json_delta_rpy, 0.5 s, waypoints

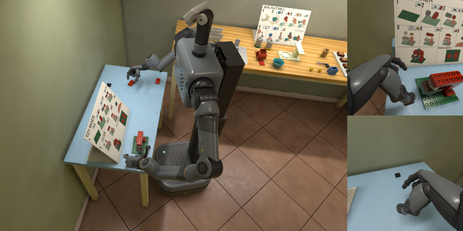R 355 -435 94, 40 44 -80, 64 -76 -10, 29, tips 17 15 123, 26 77 125, 6 43 74, -13 40 67. L 401 185 65, -16 -62 -76, -99 12 12, 45, tips 17 -4 122, 27 -88 123, 6 -44 75, -13 -40 67. Base. Camera 399 868 1328, -18 -59 -79, -98 20 7

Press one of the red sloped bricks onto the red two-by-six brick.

{"right": {"position": {"x": 0.5, "y": -60.0, "z": -50.9}, "rotation": {"roll": 0.5, "pitch": -1.2, "yaw": -3.6}, "grip": 0.31, "thumb": {"thumb_x": 0.1, "thumb_y": -0.6, "thumb_z": 0.0}, "index": {"index_x": 0.2, "index_y": 0.0, "index_z": 0.0}, "middle": {"middle_x": 0.0, "middle_y": 0.2, "middle_z": -0.8}, "ring": {"ring_x": -0.1, "ring_y": 0.1, "ring_z": -0.2}}, "left": {"position": {"x": 0.0, "y": 0.0, "z": -0.2}, "thumb": {"thumb_x": 0.1, "thumb_y": 0.3, "thumb_z": 0.5}, "index": {"index_x": -0.2, "index_y": 0.0, "index_z": 0.0}, "middle": {"middle_x": 0.0, "middle_y": 0.0, "middle_z": -0.1}, "ring": {"ring_x": -0.1, "ring_y": 0.0, "ring_z": -0.6}}}
